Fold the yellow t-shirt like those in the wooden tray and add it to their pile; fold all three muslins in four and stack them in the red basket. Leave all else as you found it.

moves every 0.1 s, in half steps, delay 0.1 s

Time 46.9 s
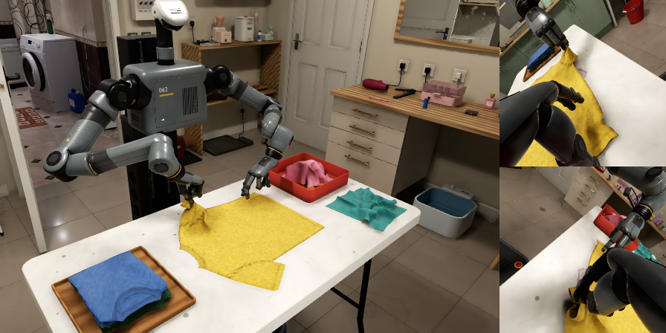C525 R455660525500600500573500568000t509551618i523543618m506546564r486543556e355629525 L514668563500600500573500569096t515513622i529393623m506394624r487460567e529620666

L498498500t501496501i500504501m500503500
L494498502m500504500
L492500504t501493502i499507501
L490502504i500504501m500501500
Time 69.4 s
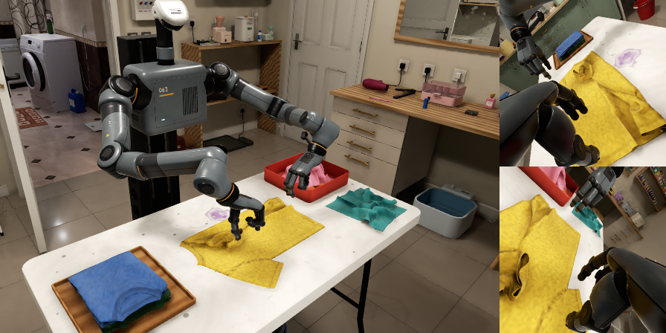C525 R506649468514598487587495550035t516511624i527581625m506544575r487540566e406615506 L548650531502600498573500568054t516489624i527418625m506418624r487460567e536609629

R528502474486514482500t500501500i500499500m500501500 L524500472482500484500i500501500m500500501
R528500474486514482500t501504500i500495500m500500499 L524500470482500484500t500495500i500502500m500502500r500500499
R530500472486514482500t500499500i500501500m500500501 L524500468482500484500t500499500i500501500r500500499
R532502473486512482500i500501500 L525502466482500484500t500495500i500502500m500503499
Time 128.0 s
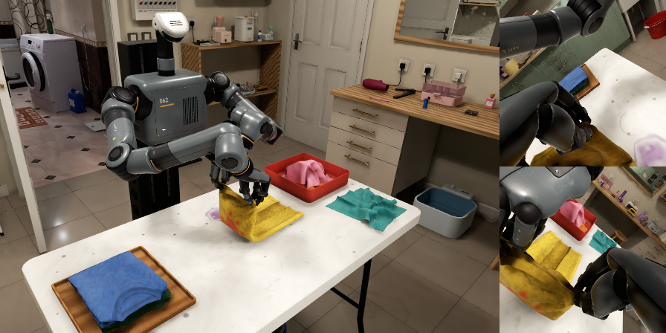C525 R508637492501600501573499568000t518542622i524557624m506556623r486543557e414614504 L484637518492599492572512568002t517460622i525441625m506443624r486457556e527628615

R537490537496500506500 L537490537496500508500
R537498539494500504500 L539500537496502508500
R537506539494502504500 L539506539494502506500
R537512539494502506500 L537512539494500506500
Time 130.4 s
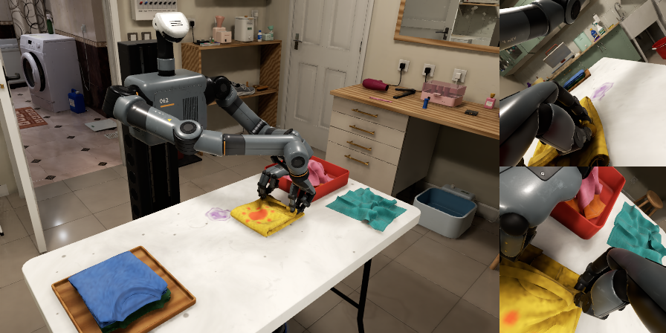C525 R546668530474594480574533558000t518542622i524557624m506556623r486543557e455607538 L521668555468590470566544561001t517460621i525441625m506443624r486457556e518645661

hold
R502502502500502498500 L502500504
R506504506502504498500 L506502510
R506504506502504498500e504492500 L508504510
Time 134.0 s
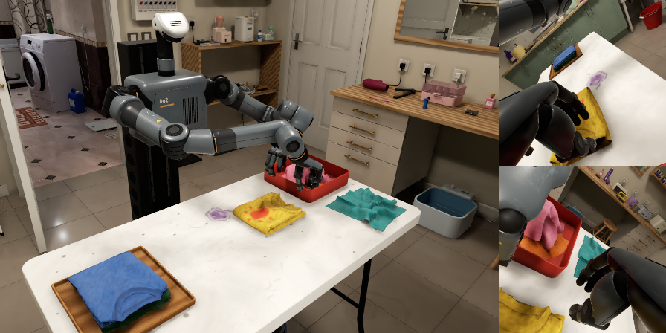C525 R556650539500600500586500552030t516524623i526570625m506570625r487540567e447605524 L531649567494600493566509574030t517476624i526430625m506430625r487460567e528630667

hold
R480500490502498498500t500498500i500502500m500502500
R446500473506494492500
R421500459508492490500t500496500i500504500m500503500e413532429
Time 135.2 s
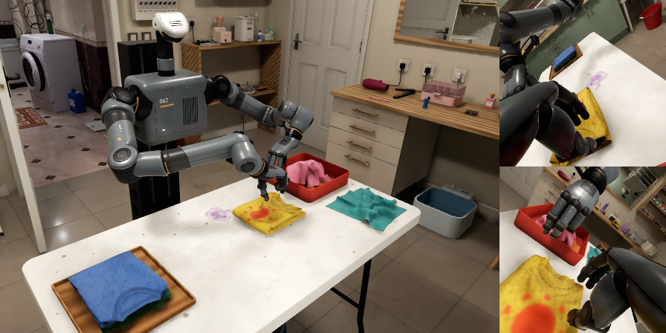C525 R525650524517598513576479562045t516516623i526577625m506578625r487540567e412618504 L531649567494600493566509574030t517476624i526430625m506430625r487460567e528630667

R454520481506494494500t500499500i500501500
R456526483508496494500t500499500i500501500m500501500
R460532483508496494500m500501500
R466538487506494494500t500499500i500501500m500502500
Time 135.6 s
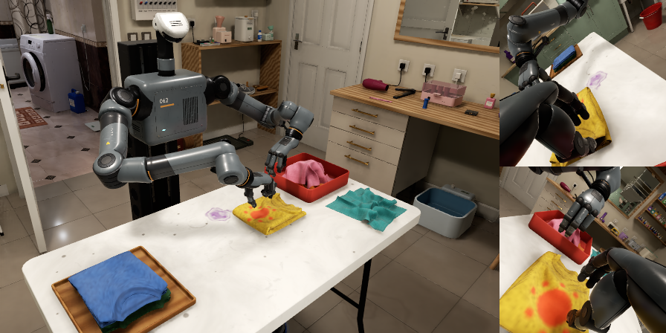C525 R515654520521596518572472563048t517515623i526579625m506579624r487540567e401622504 L531650567494600493566509574030t517476624i526430625m506430625r487460567e528630667

R470542488506494494500m500501500
R478534494506496494500e478512506
R490516498e488502502
R498502500500500500500e498498500
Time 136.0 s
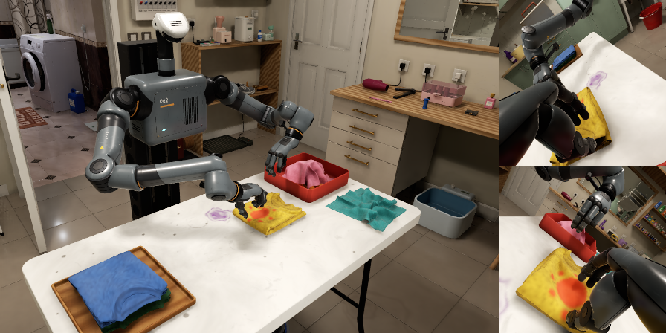C525 R509662518525594523568466564049t517514623i527580625m506580624r487540567e395627505 L531649567494600493566509574030t517476624i526430625m506430625r487460567e528630667

R500500500
hold
R500504500
R500514500
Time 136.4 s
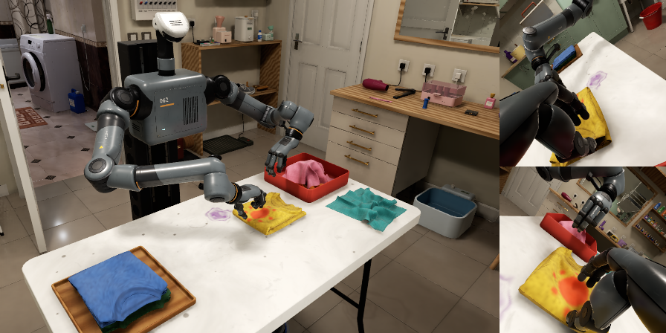C525 R508662518525594523568466564049t517514623i527580625m506580624r487540567e395627505 L531650567494600493566509574030t517476624i526430625m506430625r487460567e528630668

R500522500
R500524500
R500522500
R498522500
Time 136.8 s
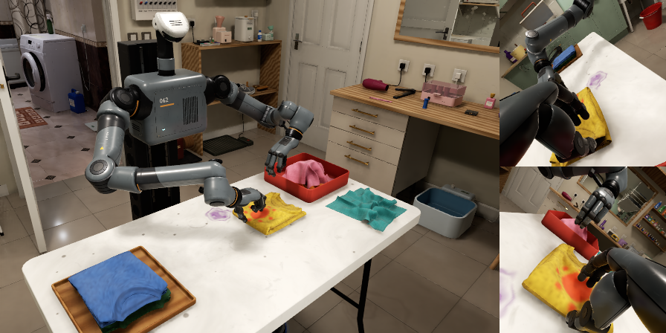C525 R508666518525594523568466564049t517514623i527580625m506580624r487540567e395628506 L531650567494600493566509574030t517476624i526430625m506430625r487460567e528630668

R498520500
R500516500
R500512500
R500508502
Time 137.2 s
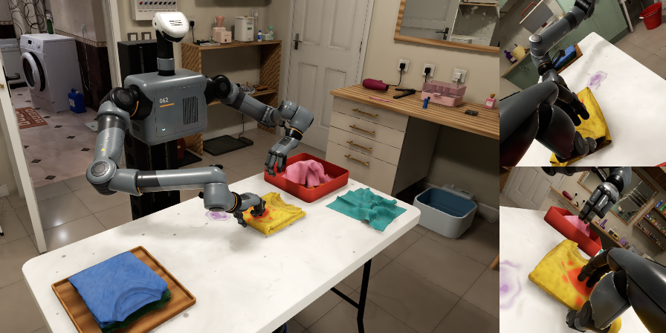C525 R508670518525594523568466564049t517514623i527580625m506580624r487540567e395630507 L531650567494600493566509574030t517476624i526430625m506430625r487460567e528630668

R500508502t500502500i500499500m500499500
Rt500509500i500496500m500496500r500500499
R502508502502500498500t501516498i499492499m500493498r500500497
R502508502t502523495i499488498m500489497
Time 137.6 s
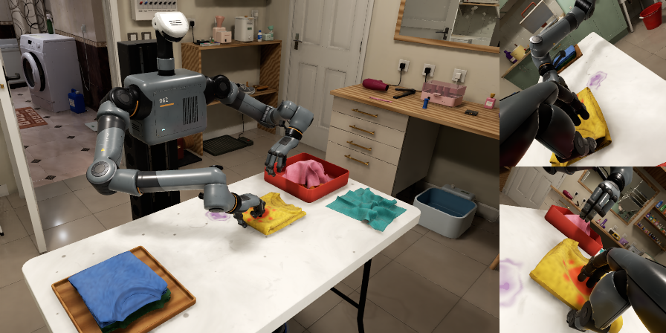C525 R508671518525594523569466564046t517517623i526578625m506579624r487540566e395630507 L531649567494600493567509574030t517476624i526430625m506430625r487460567e528630667

R502504502504500498500t502521495i499488498m500488497r500500497
Rt501516495i499490498m500490498r500500497
R500502502502500498500t501511497i499492499m500492499r500500497
R502502502t500503500m500495500r500500497
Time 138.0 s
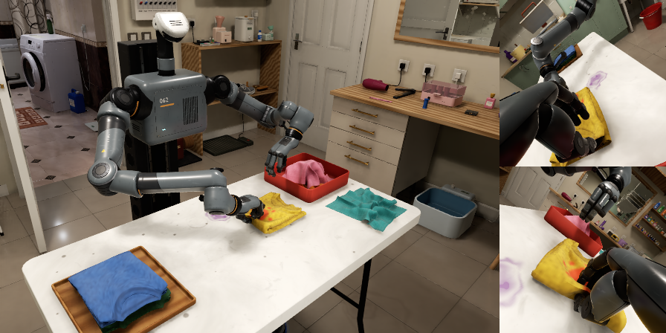C525 R509672518526593525568464564008t519541618i525565622m506566621r487540563e396631508 L531650567494600493566509574030t517476624i526430625m506430625r487460567e528630668

R502502502502500498500t500503500i500495500m500495500r500500497
Rt500500501m500497500
R502502500502500498500t500502500i500496500m500496500r500501498
R502500502t500500501i500497500m500498501r500501498
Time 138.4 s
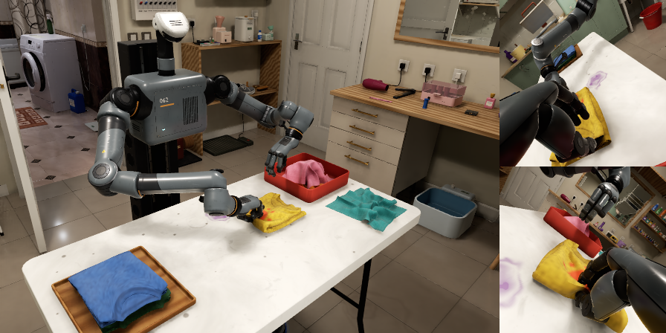C525 R509672519527593526568462563002t518543619i525561623m506561622r487540559e396631508 L531650567494600493566509574030t517476624i526430625m506430625r487460567e528630668

R502500502500500498500t500507498i500494498m500495499
R502500502500500498500i500494499r500501499
R502502502502500498500t501512495i499491497m500493497r500502499
R500502500502500498500t501513495i499490497m500492497
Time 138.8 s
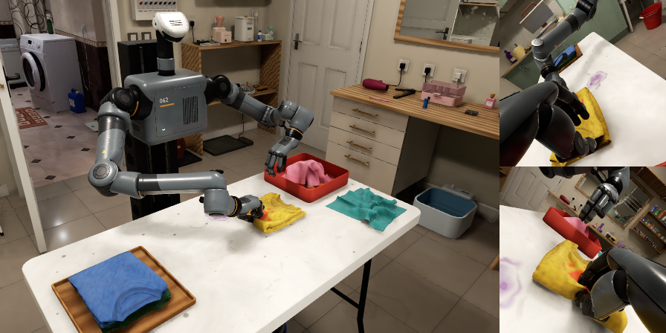C525 R510672519529592527567461563000t518543619i525560623m506559622r487542557e396632509 L531650567494600493566509574030t517476624i526430625m506430625r487460567e528630668

R500500500502500498500
Rt501512496
Rt501510496i499491497m500494498
Rt501512496i499490497m500493498
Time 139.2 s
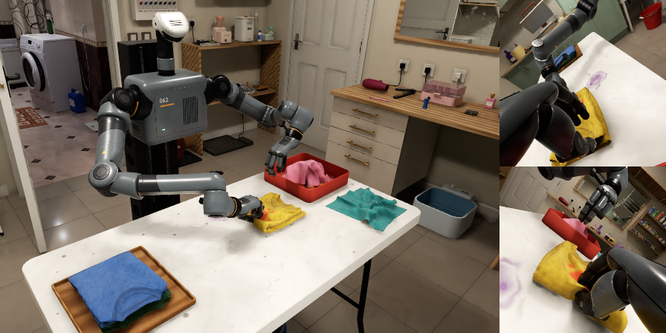C525 R510672519530591528566459563000t518544620i525559624m506558623r486543556e396633509 L531650567494600493567509574030t517476624i526430625m506430625r487460567e528630668

Rt502514494i499489496m500492497
Rt502515494i499488496m500491496
Rt502515493
Rm500491496
Ri499487496
Rt502516493
Rm500490496
Ri499487495
Rt502517493
Ri499487495m500490495
R500500500
R500492500t502518492
R500484500
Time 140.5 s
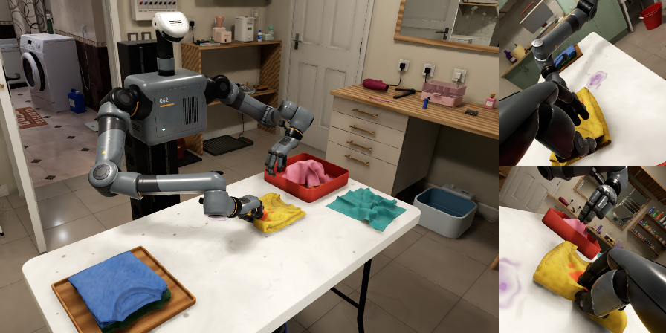C525 R510672519530591528566459563000t518544621i525559625m506557624r486543556e396633509 L531650567494600493566509574030t517476624i526430625m506430625r487460567e528630668

R502480502502500498500i499486495
R502478502
R500476502502500498500
R500474500m500489495
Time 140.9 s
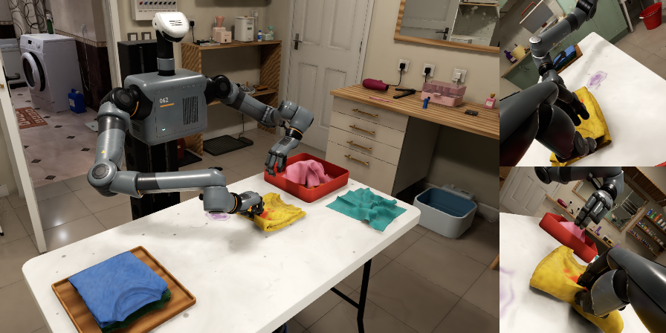C525 R510668519531591529566458562000t518544621i525559625m506557624r486543556e395632509 L531650567494600493566509574030t517476624i526430625m506430625r487460567e528630668

R502472502502500498500
R502470502
R502470502
R502470502
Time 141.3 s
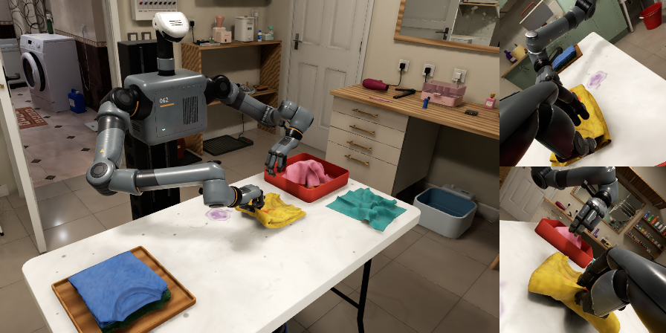C525 R510662520532590530566457562000t518544621i525558625m506556624r486543556e395631508 L531650567494600493566509574030t517476624i526430625m506430625r487460567e528630668

R502468502e500482488
R502466502e500480488
R502464502498500502500e502484490
R502464504e504486492
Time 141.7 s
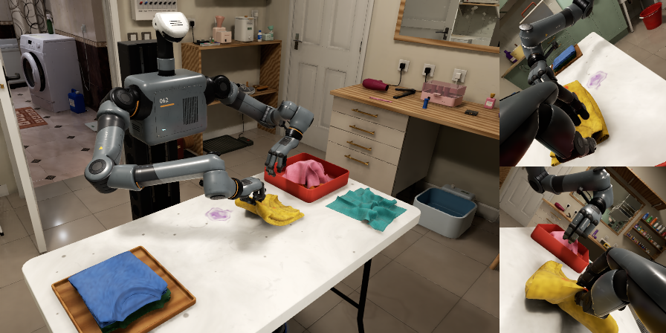C525 R511655520532590530566457562000t518544621i525558625m506556624r486543556e395627506 L531649567494600493566509574030t517476624i526430625m506430625r487460567e528630667

R504460504
R504460502
R502458502498500502500
R502456502
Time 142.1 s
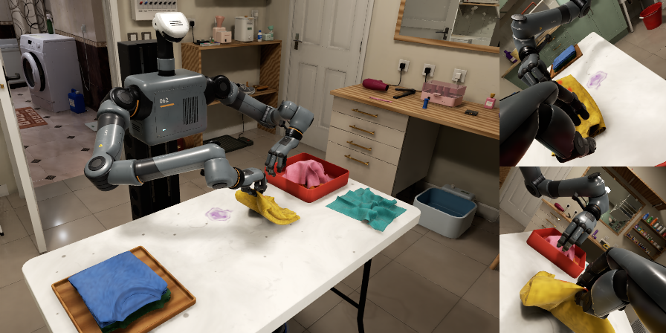C525 R511647521531591529566458562000t518544621i525558625m506556624r486543556e396624504 L531650567494600493567509574030t517476624i526430625m506430625r487460567e528630667

R504456504
R504458504
R502472502
hold
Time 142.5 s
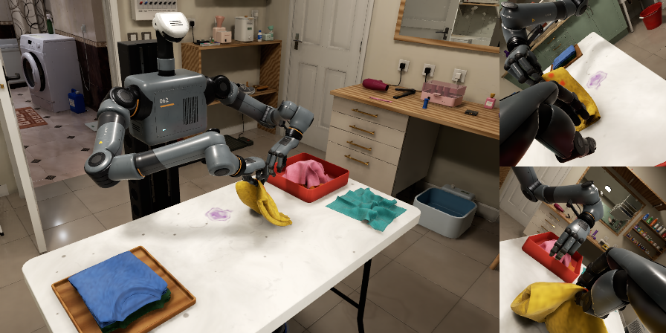C525 R512637521530591528566459562000t518544621i525558625m506556624r486543556e397621502 L531650567494600493566509574030t517476624i526430625m506430625r487460567e528630667

hold
hold
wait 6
R498496500
R498478500500504502500
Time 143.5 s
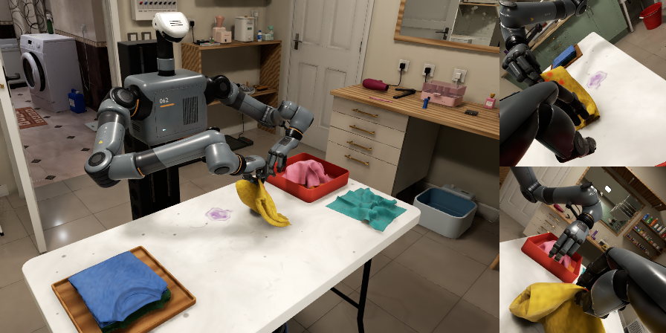C525 R512637521530591528566459562000t518544621i525558625m506556624r486543556e398620502 L531650567494600493566509574030t517476624i526430625m506430625r487460567e528630667

R496458498500508502500
R494450494500510500500
R490452492500510500500
R488456490500508500500
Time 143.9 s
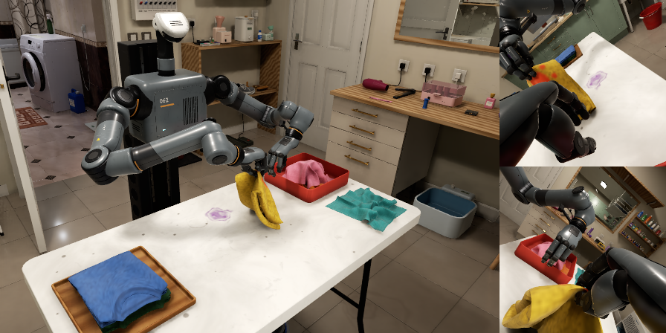C525 R511629520531591526570459558000t518544621i525558625m506556624r486543556e396617501 L531650567494600493566509574030t517476624i526430625m506430625r487460567e528630667

R488458488500508500500e484474490
R488460486500510500500
R484464484500512500500
R478468478500518498500
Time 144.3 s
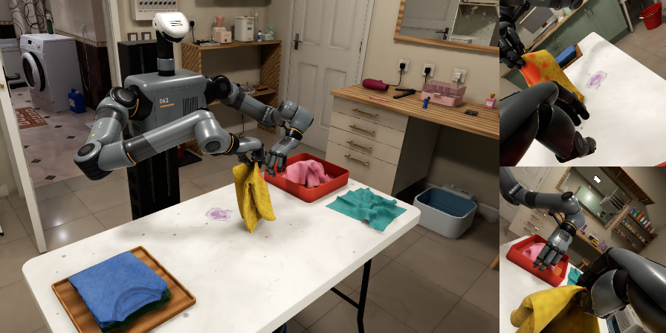C525 R509620518533591524574459553000t518544621i525558625m506556624r486543556e393612499 L531650567494600493566509574030t517476624i526430625m506430625r487460567e528630667

R472472472500524498500
R465472461500528498500
R459472451500530498500
R453474443502530498500
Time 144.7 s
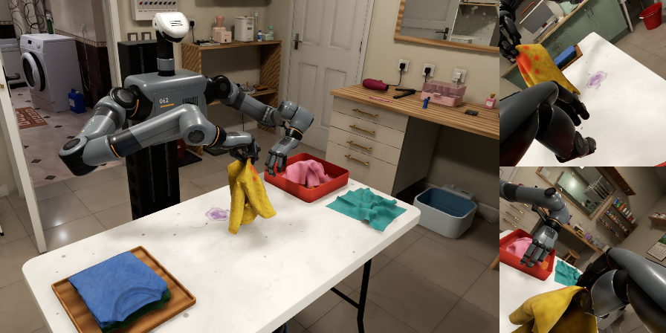C525 R502613510538591517582458539000t517544621i525558625m506556624r486543556e383609498 L531650567494600493566509574030t517476624i526430625m506430625r487460567e528630667

R449476437502530498500
R445480431500528500500
R443482429500528500500
R445488431500530498500e438464519
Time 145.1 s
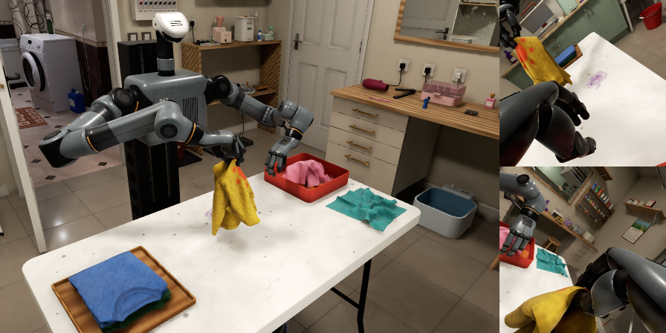C525 R491609496542590509588457520000t517544621i524558625m506556624r486543556e369604500 L531650567494600493566509574030t517476624i526430625m506430625r487460567e528630667

R447492433500530498500
R449496433500530500500
R449500431500528500500
R449500429500528498500
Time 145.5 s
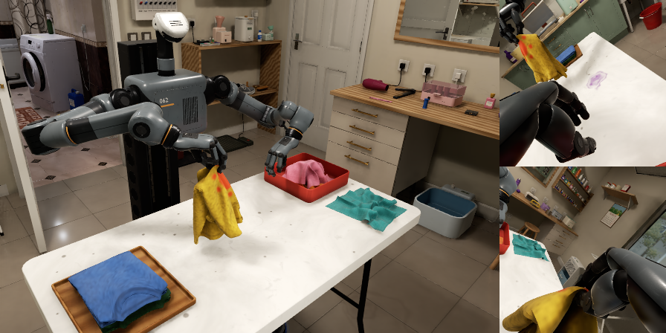C525 R480607481544590500590456500000t517544621i524558625m506556624r486543556e356597505 L531650567494600493567509574030t517476624i526430625m506430625r487460567e528630667

R447500425500528498500
R447500423498528500500
R447500423498528500500
R447500423500528500500e476468520
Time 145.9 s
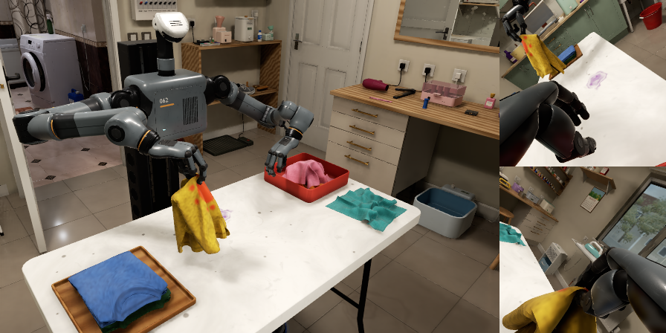C525 R468607464544589490587455482000t517544621i524558625m506556624r486543556e347592510 L531650567494600493566509574030t517476624i526430625m506430625r487460567e528630667

R447500423500528498500
R451500427498528498500
R455500433498528500500
R459500437500528500500
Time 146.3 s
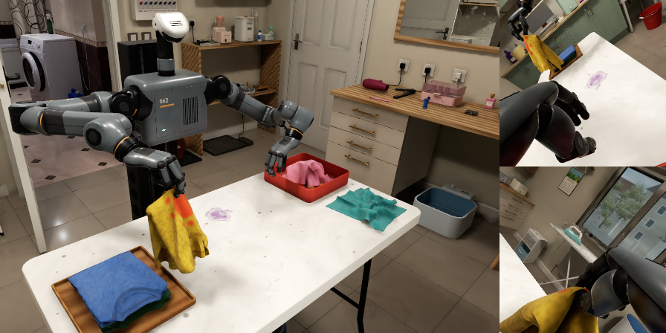C525 R457607448542589481581453464000t517544621i524558625m506556624r486543556e343586514 L531650567494600493566509574030t517476624i526430625m506430625r487460567e528630667

R463500443500528500500
R467500447498522500500
R469500452498516500500
R471502456500514500500
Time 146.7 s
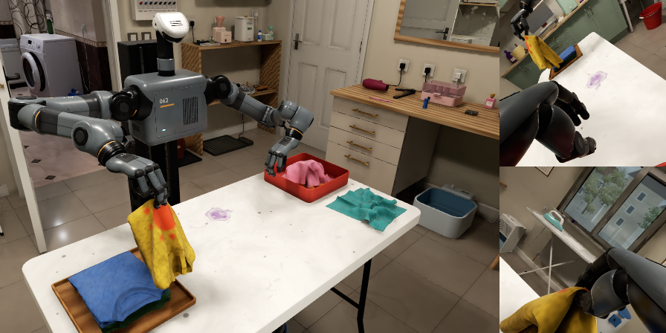C525 R450607436539588474573453451000t517544621i524558625m506556624r486543556e342584515 L531650567494600493566509574030t517476624i526430625m506430625r487460567e528630667

R473504458500514500500
R475504460498514500500
R477506462498514500500
R479504464500514500500
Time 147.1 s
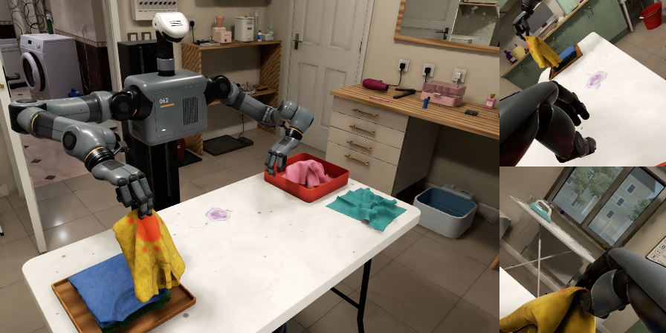C525 R444608426536588470568453443000t517544621i524558625m506556624r486543556e343586514 L531650567494600493566509574030t517476624i526430625m506430625r487460567e528630667

R481506468500512500500
R482506470500512500500
R486504476500512500500
R492502486
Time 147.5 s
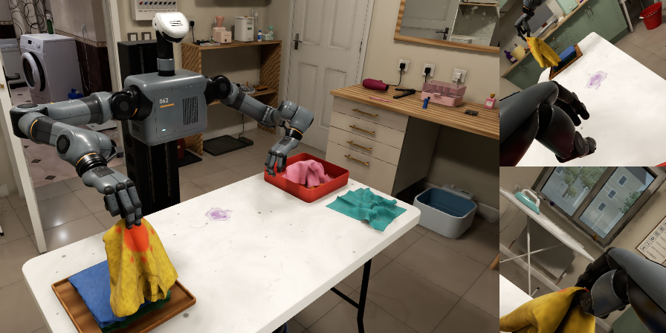C525 R439609419533588467562453437000t517544621i524558625m506556624r486543556e344589513 L531650567494600493566509574030t517476624i526430625m506430625r487460567e528630667

R498500496498504500500
hold
hold
hold
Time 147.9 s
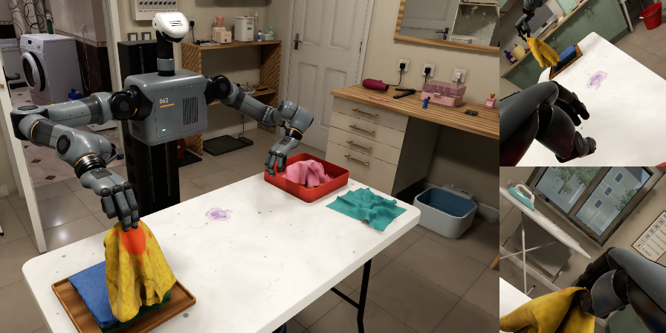C525 R439610418532588465560453436000t517544621i524558625m506556624r486543556e344590512 L531650567494600493566509574030t517476624i526430625m506430625r487460567e528630667

hold
hold
hold
hold
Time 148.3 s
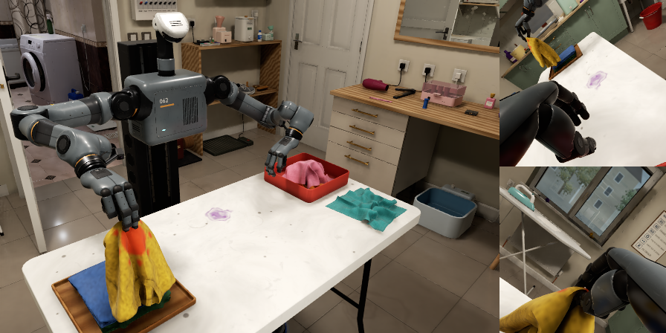C525 R439610418532588465560453436000t517544621i524558625m506556624r486543556e344590512 L531650567494600493566509574030t517476624i526430625m506430625r487460567e528630667

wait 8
R500488500502500502500
R502474500504500504500
R504468500
R504470498504500504500
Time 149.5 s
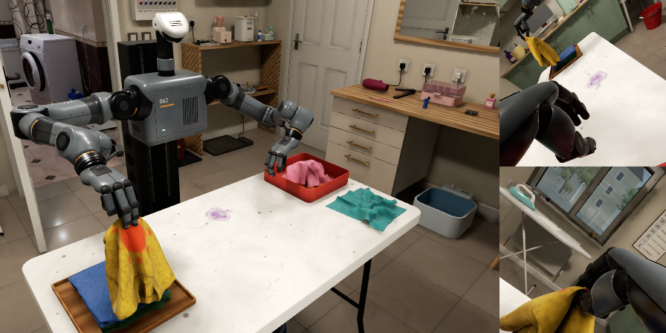C525 R439607418531589467561454435000t517544621i524558625m506556624r486543556e345589512 L531650567494600493566509574030t517476624i526430625m506430625r487460567e528630667

R504470498
R504468498502500502500
R502470500504500504500
R502472500
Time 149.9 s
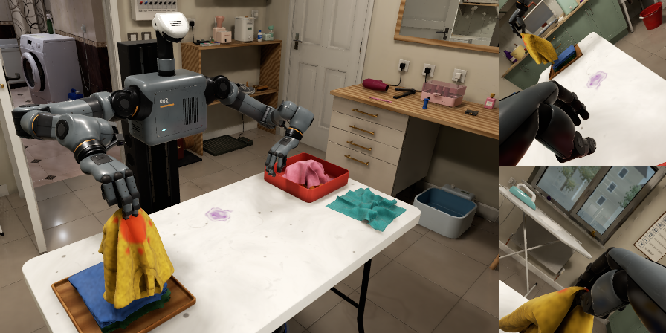C525 R440601418529590469562457434000t517544621i524558625m506556624r486543556e347588510 L531650567494600493566509574030t517476624i526430625m506430625r487460567e528630667

R502482500502500502500
hold
hold
hold
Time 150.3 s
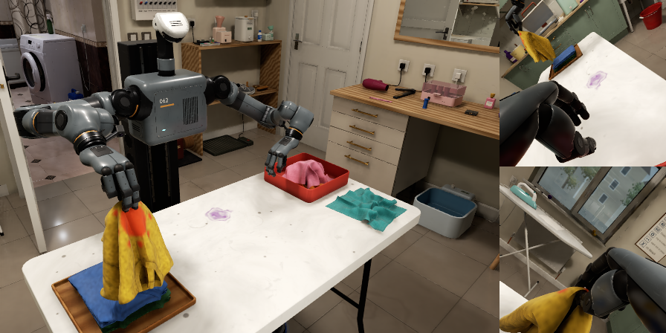C525 R440597418528591470563459433000t517544621i524558625m506556624r486543556e349587509 L531650567494600493566509574030t517476624i526430625m506430625r487460567e528630667

hold
hold
hold
hold
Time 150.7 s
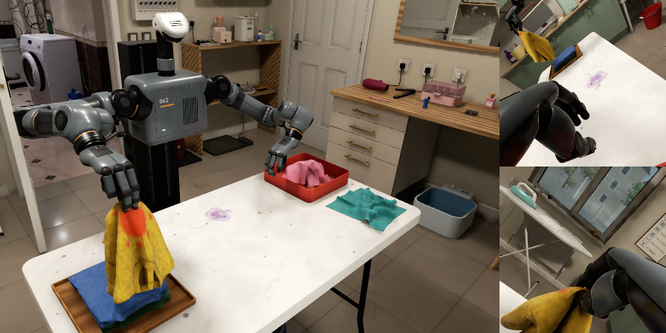C525 R440597418528591470563459433000t517544621i524558625m506556624r486543556e349587509 L531650567494600493566509574030t517476624i526430625m506430625r487460567e528630667

hold
hold
hold
hold
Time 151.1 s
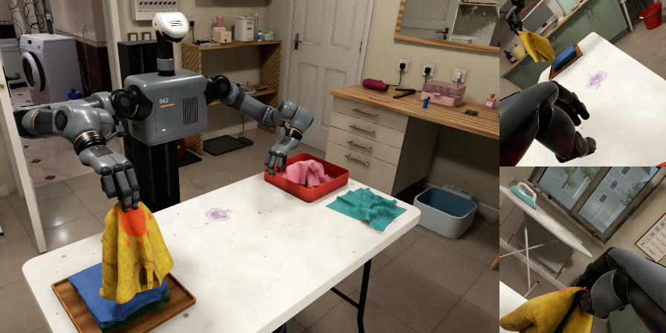C525 R440597418528591470563459433000t517544621i524558625m506556624r486543556e349587509 L531650567494600493566509574030t517476624i526430625m506430625r487460567e528630667

hold
hold
hold
hold
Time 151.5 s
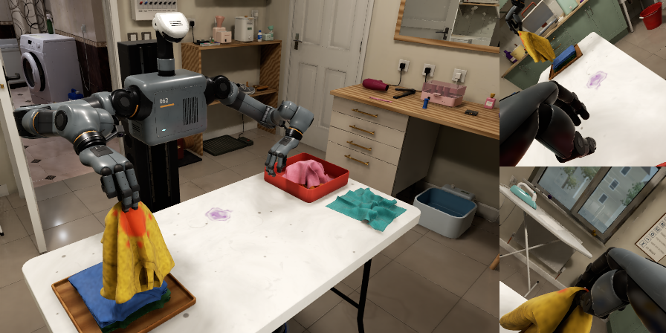C525 R440597418528591470563459433000t517544621i524558625m506556624r486543556e349587509 L531650567494600493566509574030t517476624i526430625m506430625r487460567e528630667

hold
hold
hold
hold
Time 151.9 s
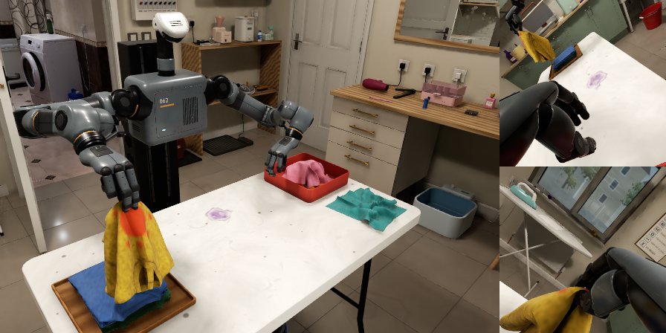C525 R440597418528591470563459433000t517544621i524558625m506556624r486543556e349587509 L531650567494600493566509574030t517476624i526430625m506430625r487460567e528630667

hold
hold
hold
hold
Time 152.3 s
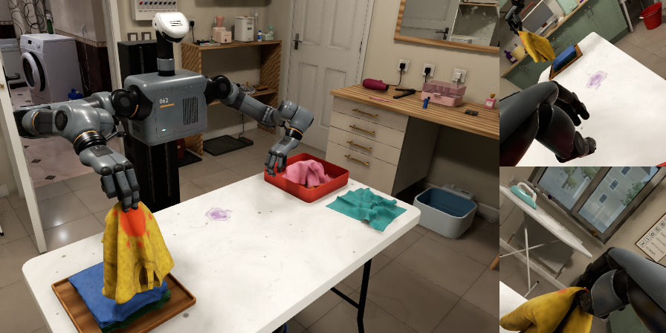C525 R440597418528591470563459433000t517544621i524558625m506556624r486543556e349587509 L531650567494600493566509574030t517476624i526430625m506430625r487460567e528630667

hold
R520500528502500502500
R537500555504500504500e496486504
R543500569504500506500
R541500569506500504500
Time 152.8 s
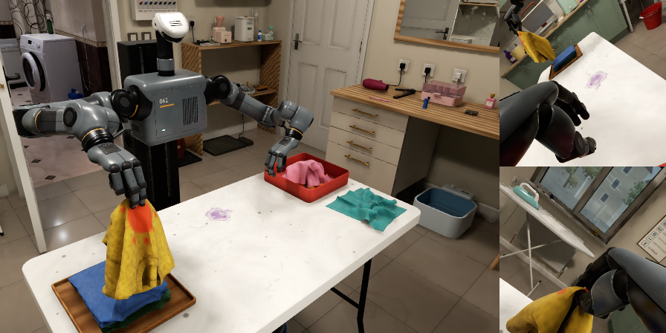C525 R444597423526592472563461433000t517544621i524558625m506556624r486543556e349586509 L531649567494600493567509574030t517476624i526430625m506430625r487460567e528630667

R539502569506500504500
R539502569506500504500
R537502569506500506500
R537502571506500506500
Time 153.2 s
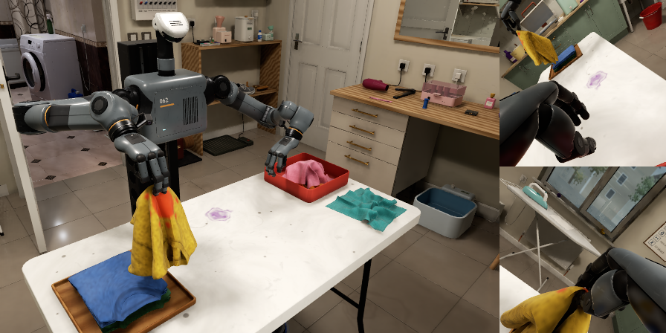C525 R452598438523594475564466431000t517544621i524558625m506556624r486543556e349585509 L531650567494600493566509574030t517476624i526430625m506430625r487460567e528630667

R535504573506500506500
R535508575508498506500
R535510577508498506500
R533514581508500506500
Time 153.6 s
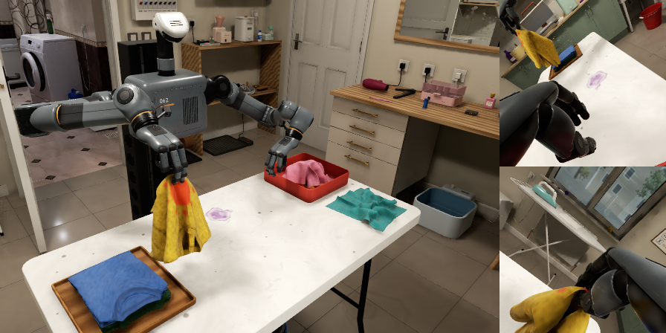C525 R460599454519596479566472430000t517544621i524558625m506556624r486543556e351586507 L531650567494600493567509574030t517476624i526430625m506430625r487460567e528630667

R533516583506500506500
R531516582506500506500
R527516578508500506500
R521518572508500508500e524506484
